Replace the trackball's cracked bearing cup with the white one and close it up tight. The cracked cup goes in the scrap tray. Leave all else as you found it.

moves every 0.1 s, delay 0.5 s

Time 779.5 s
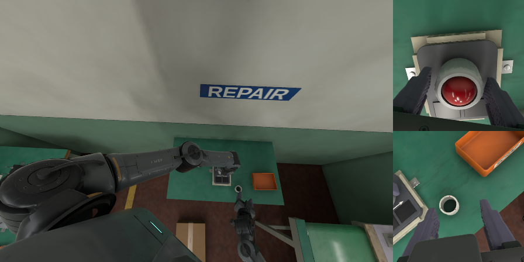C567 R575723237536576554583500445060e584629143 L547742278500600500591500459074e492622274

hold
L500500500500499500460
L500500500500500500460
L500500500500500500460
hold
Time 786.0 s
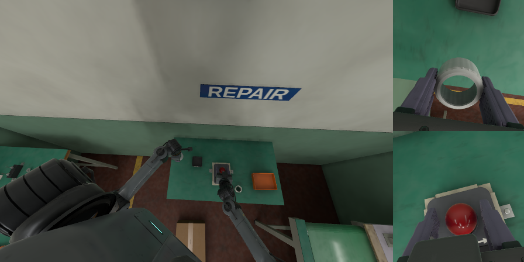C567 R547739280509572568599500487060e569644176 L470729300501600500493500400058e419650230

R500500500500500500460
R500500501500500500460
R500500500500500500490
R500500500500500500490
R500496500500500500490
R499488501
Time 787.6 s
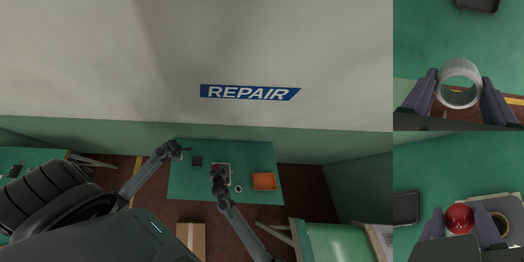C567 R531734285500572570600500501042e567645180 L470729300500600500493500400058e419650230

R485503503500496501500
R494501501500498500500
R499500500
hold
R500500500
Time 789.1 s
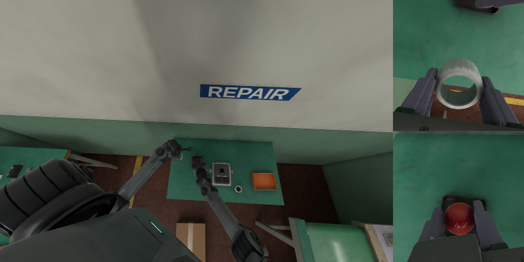C567 R502744296482570570597500524042e547647198 L470729300500600500493500400058e419650230

hold
hold
R501492497500500500503
R504483492
R511475486500502500500
R519471481500504500500e535498473
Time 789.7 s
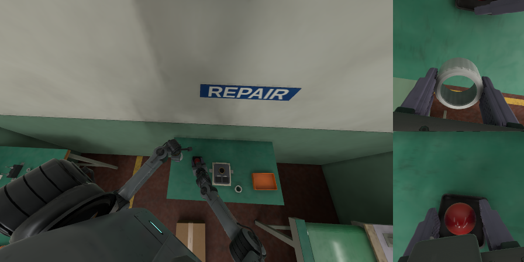C567 R502745296483570569597500524058e545647199 L470729300500600500493500400058e419650230

R530477479500507500500e534496472
R541486479499510500500e529495472
R546496480499511500500e522495474
R547503481499512500500e516495477
R548508482499512500500e513496480
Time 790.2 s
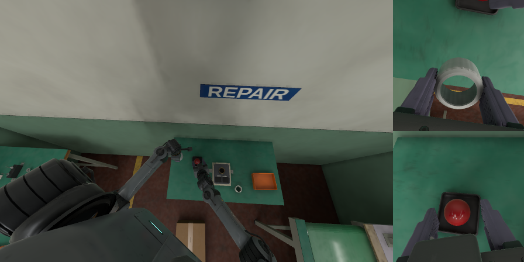C567 R505736292484570570598500522061e553647193 L470729300500600500493500400058e419650230

R547509484500512500500e511496483
R544513490500511499500
R537517498499509500500
R522517506499505500500
R508513510500502500500
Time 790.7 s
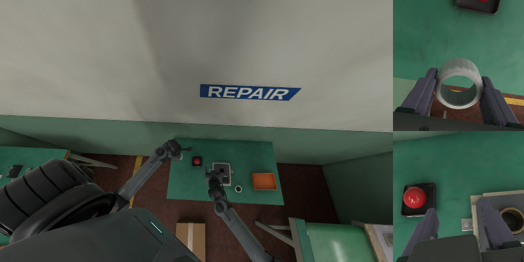C567 R528732280498572570600500503061e568644178 L470729300500600500493500400058e419650230

R500507507
R500502502
R501500500
hold
R500500500500500500460
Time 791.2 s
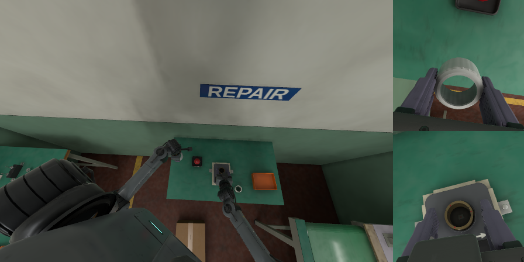C567 R547740279509572569599500487061e570644175 L470728300500600500493500400058e419650230

R500500500500500500460
R500500500500500500460
hold
hold
R500500500500500500460
R500500500500500500490
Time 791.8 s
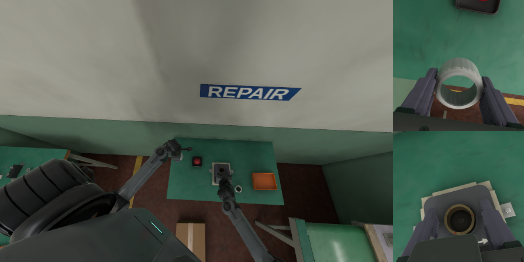C567 R547741280509572569599500487061e568644177 L470728300500600500493500400058e419650230

R500500500500500500490
R500499500500500500490
R500496500
R500492500
R500489500
R502486500
R509483498500501500500
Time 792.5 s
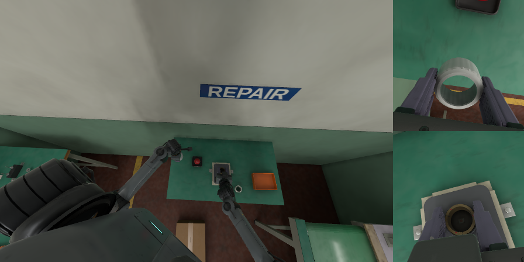C567 R547741280509572569599500487042e568644177 L470728300500600500493500400058e419650230

R519482495500503500500
R532487491500505500500e519489487
R542493487500506500500e519488487
R548497486500507500500e517489486
R549500485500507500500e514490487
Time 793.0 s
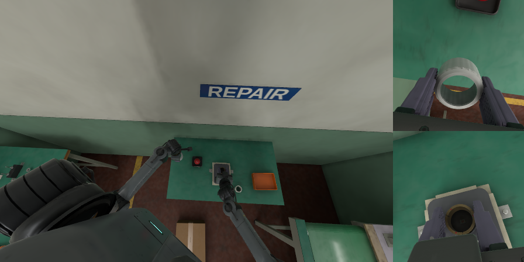C567 R547736280509572569599500487042e571643175 L470728300500600500493500400058e419650230

R548502485500507499500e512490489
R548502485500507500500e511491490
R548501486500507500500e511491491
R549501485500507500500e510491492
R549501486500507500500e509492494
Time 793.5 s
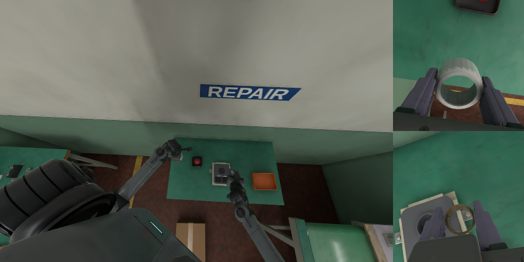C567 R566730274516572567597500477042e580638168 L470729300500600500493500400058e419650230

R548501486500507500500e508493495
R547501486500507500500e507493496
R543501486500507500500e506494498
R533501489500505499500e505496500
R522501493500503499500
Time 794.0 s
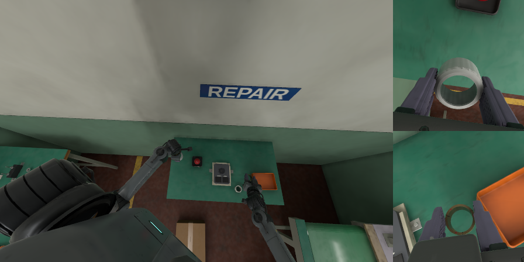C567 R593731266525572565593500464042e586633162 L470729300500600500493500400058e419649230

R510500498500502500500
R503500499
R500500500
hold
R500501501
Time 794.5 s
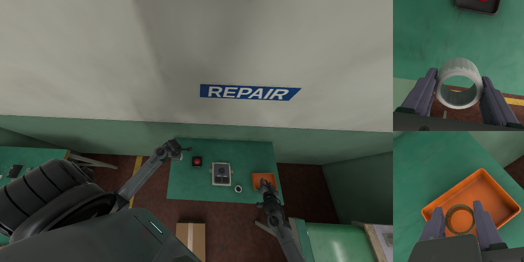C567 R617732259533572561588500453042e590629161 L470729300500600500493500400058e419650230

R502505505
R504510509
R505517511
R504523509
R502521505
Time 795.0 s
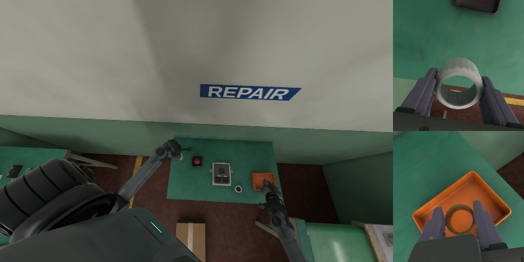C567 R620732258534572561588500452042e590629161 L470729300500600500493500400058e419650230

R501515501500500500514
R501508499
R500502500
hold
hold
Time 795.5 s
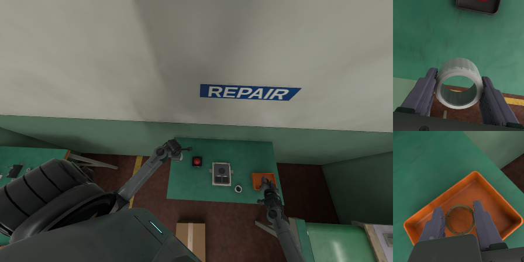C567 R622740263533572561588500452042e586633169 L470729300500600500493500400058e419650230

R500500500
hold
hold
R498493497500500500506
R494486494
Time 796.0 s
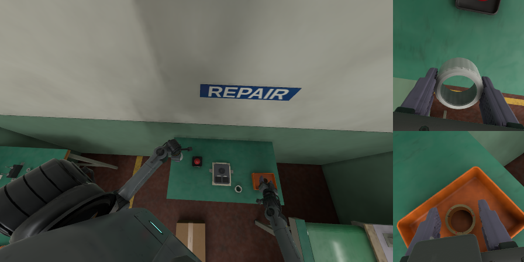C567 R622743263533572561588500452056e584636173 L470729300500600500493500400058e419650230

R484483488499502500500
R472483486499504501500
R461490485499506501500e499498476
R457496485500507500500e492503483
R455500486500507501500
R454502486499507501500
R455503487499507501500
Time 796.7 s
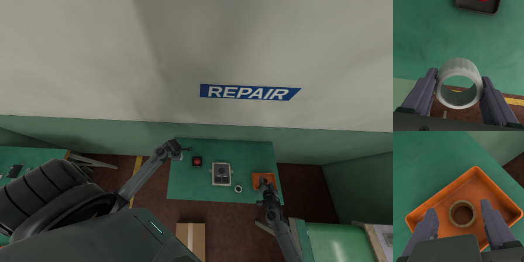C567 R618738260534572560587500451062e586633166 L470729300501600500493500400058e419650230

R455503487499507501500
R457503487499507500500e480512499
R460503488499507500500e481511501
R470502491499505500500
R480501494499503500500
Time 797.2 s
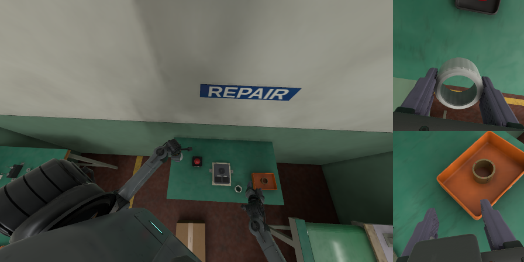C567 R595735252540574554580500440062e581635156 L470729300500600500493500400058e419650230

R491500497500502500500
hold
R500500500
hold
R500501501
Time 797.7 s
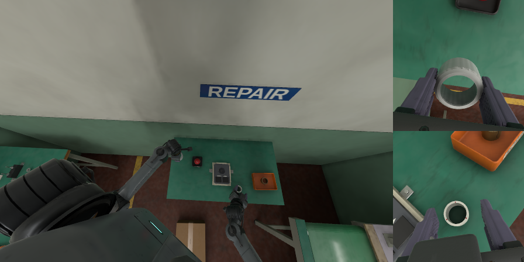C567 R573737245545575548572500431062e571641155 L470729300500600500493500400058e419650230

R503505503
R506509507
R507512509
R508513510500499500500
R508512508
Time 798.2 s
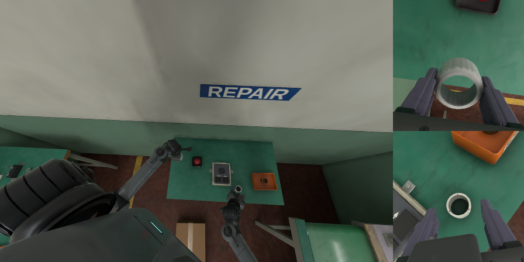C567 R571737244546575547571500430062e569642155 L470729300500600500493500400058e419650230

R506509506
R503505503
hold
R500500500
hold
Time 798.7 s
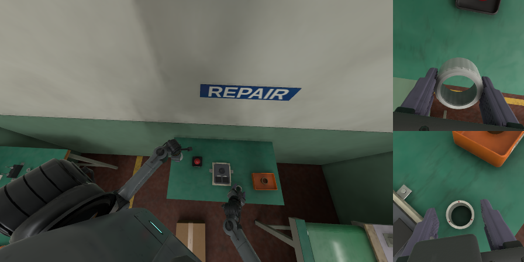C567 R574743249546575547572500430062e568644159 L470729300500600500493500400058e419650230

R500500500500500500460
R500500500500500500460
R500500500500500500460
R500500500500500500460
R500500500500500500460
R500500500500500500490
R500498500500500500490
